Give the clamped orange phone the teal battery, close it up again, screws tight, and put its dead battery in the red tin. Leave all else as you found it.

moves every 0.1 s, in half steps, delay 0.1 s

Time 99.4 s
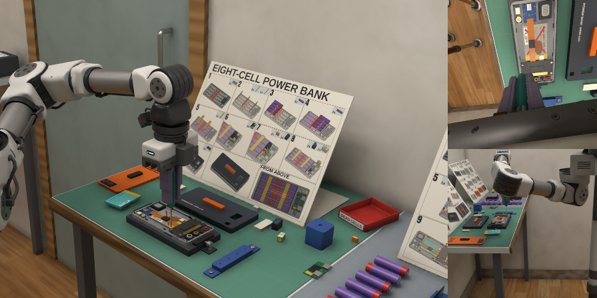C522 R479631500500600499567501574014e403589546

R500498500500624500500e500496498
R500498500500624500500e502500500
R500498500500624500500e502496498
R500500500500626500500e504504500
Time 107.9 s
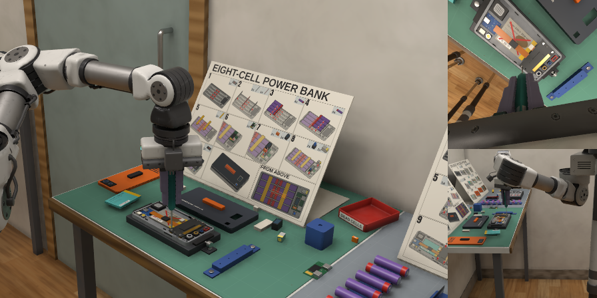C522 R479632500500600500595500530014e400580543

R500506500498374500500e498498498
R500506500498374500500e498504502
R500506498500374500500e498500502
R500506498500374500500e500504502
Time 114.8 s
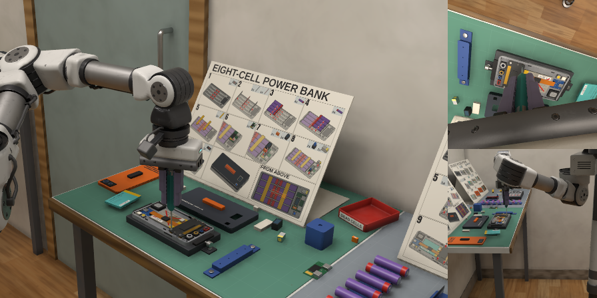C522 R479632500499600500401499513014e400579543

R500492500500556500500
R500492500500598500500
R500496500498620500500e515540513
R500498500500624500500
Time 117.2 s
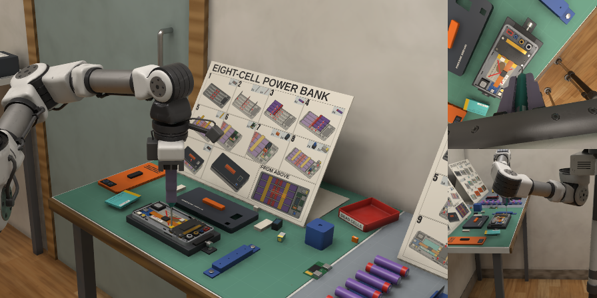C522 R479630500500600500498500400014e404591546

hold
hold
R500506500500508500500
R500512500500514500500
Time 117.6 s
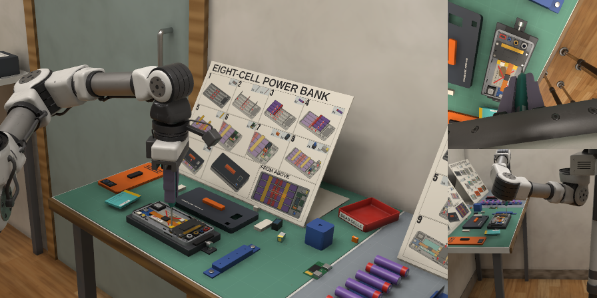C522 R479630499500600500484499401014e405593547

R500512500500512500500
R500510500500500500500
R500506500500478500500
R500504500500452500500e488476496
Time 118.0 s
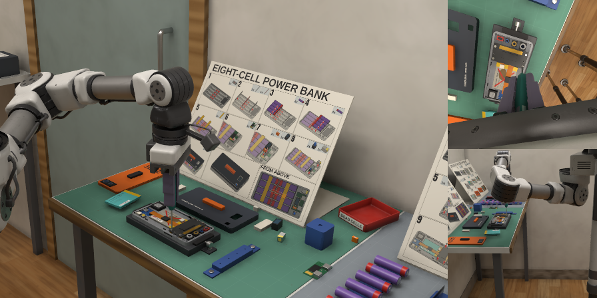C522 R479632499500600500478499402014e405595547

R500504500500418500500
R500504500500390500500
R500504500500376500500
R500504500500372500500e481438479
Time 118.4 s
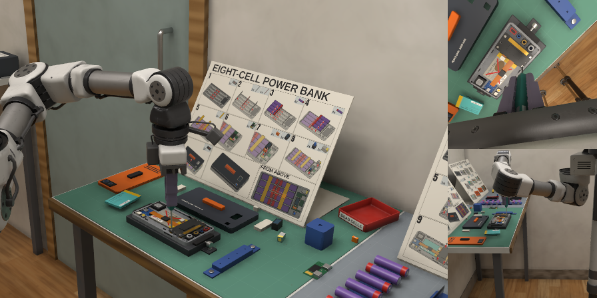C522 R479632499500600500528500404014e402588546

R500502500498372500500e487464487
R500504500500374500500e492478492
R500502500500376500500e500500500
R500502500500374500500e502506502
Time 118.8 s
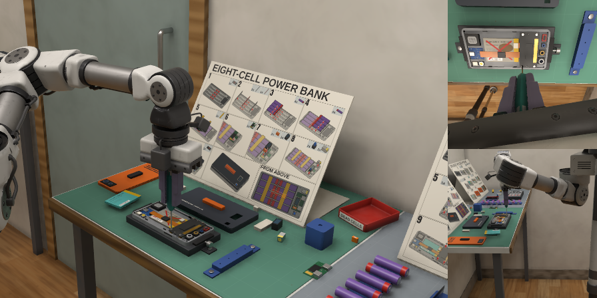C522 R479632499500600500592500461014e400580543

R500504500500374500500e500502502
R500504500500374500500e500504502
R500504500500374500500e498496498
R500502500500374500500e498502502
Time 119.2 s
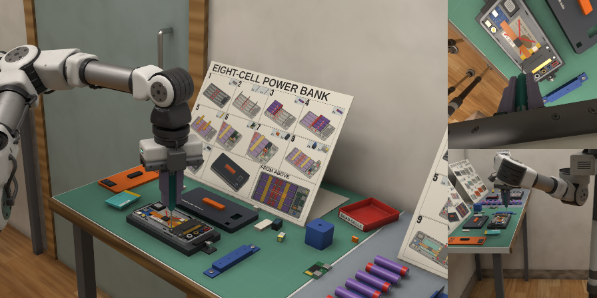C522 R479632499500600500589500546014e400580543

R500502500500374500500e502508504
R500504500500374500500e498502502
R500502500500374500500e498502502
R500504500500374500500e496498500
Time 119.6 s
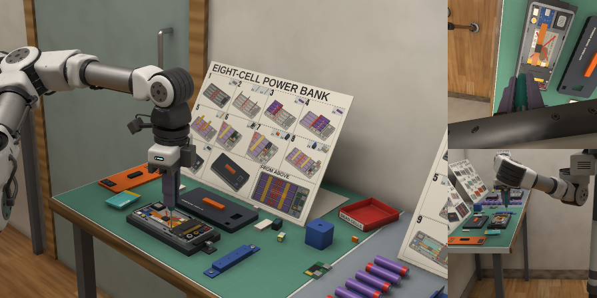C522 R479632499499600500521500598014e400580543

R500502500500374500500e498502502
R500502500500374500500e498502502
R500504500500374500500e498502502
R500502500500382500500e502510504
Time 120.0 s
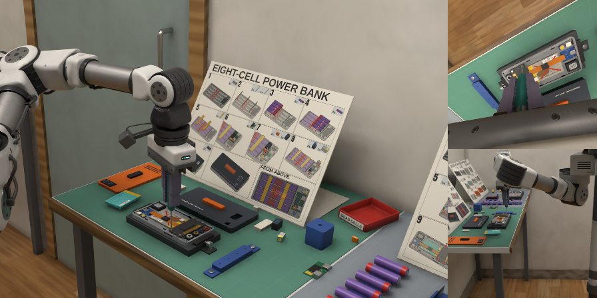C522 R479632500500600500438500578014e400580543

R500502500500424500500
R500502500500468500500
hold
hold
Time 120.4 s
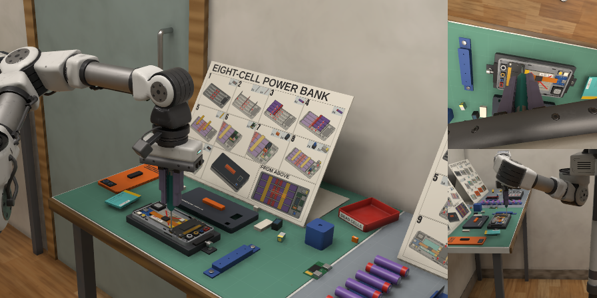C522 R479632500500600500406500533014e400580543

R500500500500512500500
R500496500500520500500
R500492500500516500500
R500488500500514500500
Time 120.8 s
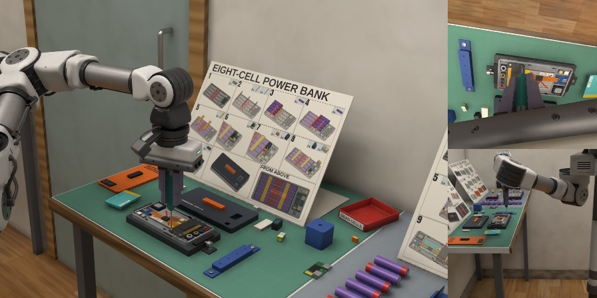C522 R479632500500600500408500538014e400581543

R502490498500550500500
R504496496500596500500e525548515
R506500494500622500500e525548515
R506500494500626500500e520526507
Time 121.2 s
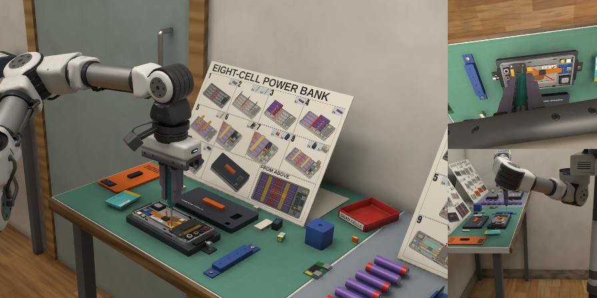C522 R479630499500600500427500568014e402585545

R506500494500626500500e510498498
R506500494500626500500e510502500
R506500494500626500500e508500500
R506500494500628500500e514508501
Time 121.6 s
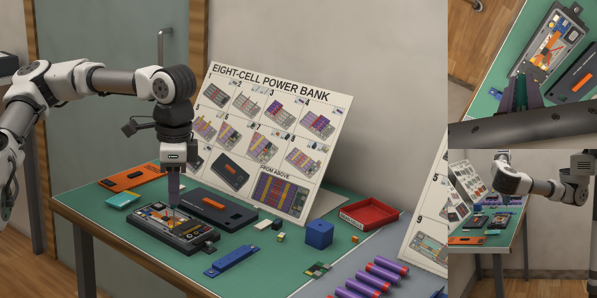C522 R480630498500600499506501600014e405588546

R506500494500628500500e508496498
R506500494500626500500e510498498
R506500496500626500500e508496498
R506502496500628500500e508496498
